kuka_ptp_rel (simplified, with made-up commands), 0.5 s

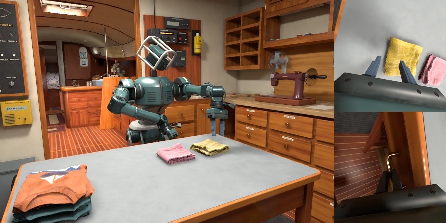R joints 83 25 -117 120 -153 65 22, 421 -22 720, 56 24 -79, 81 2 58, 12. L joints 91 2 -85 32 86 -77 41, 682 61 872, 25 -14 -96, 17 -97 18, 51. Torso joints 274. Base. Camera 1568 -625 1165, -89 42 -16, 43 90 -2

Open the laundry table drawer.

R: PTP_REL {A1 0.30, A2 -0.39, A3 -0.97, A4 2.82, A5 -1.04, A6 2.30, A7 2.40}
R: GRIP(0.0)
L: PTP_REL {A1 0.15, A2 -0.02, A3 0.05, A4 -0.07, A5 0.05, A6 -0.16, A7 -0.04}
SET_torso({t1 -1.7})
